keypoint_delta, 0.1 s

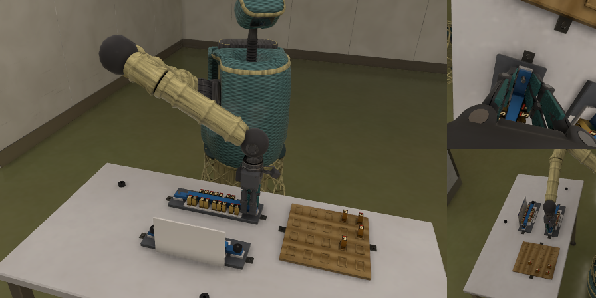R 104 783 1028, 0 100 0, -28 0 -96, 29. Base. Camera 1703, 1 49 87, 100 -2 0

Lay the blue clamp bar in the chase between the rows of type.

R500501501502500507498500491 B500500500
